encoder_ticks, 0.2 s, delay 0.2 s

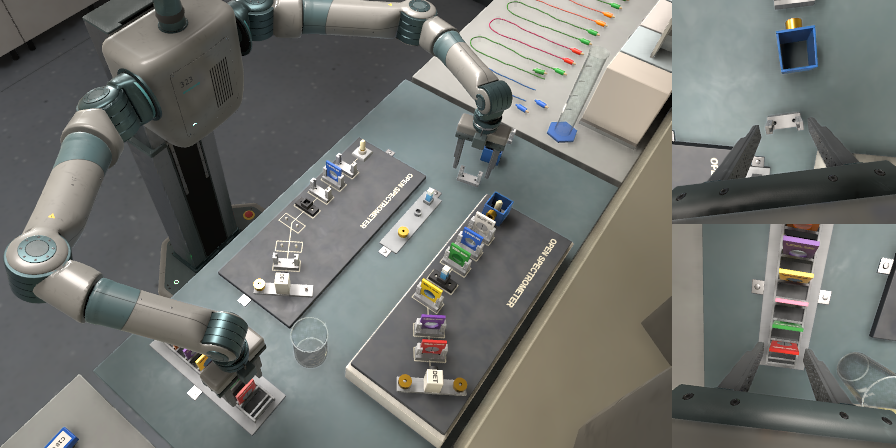R joints 106 55 -118 85 -79 77 -153, 646 -454 67, 0 0 -100, 0 100 0, 67. L joints 82 45 -81 74 84 -91 -47, 708 391 42, 0 0 -100, 97 25 0, 79. Torso joints 750. Base. Camera 1043 -646 1243, -35 45 -82, 78 62 0
3258,2674,708,3020,1144,2919,308,67,2983,2565,1121,2893,3000,1010,1510,79,750,0,0,2048

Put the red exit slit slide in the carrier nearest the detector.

3233,2673,708,3018,1133,2897,310,67,2947,2560,1119,2883,2983,1045,1505,79,750,0,0,2048
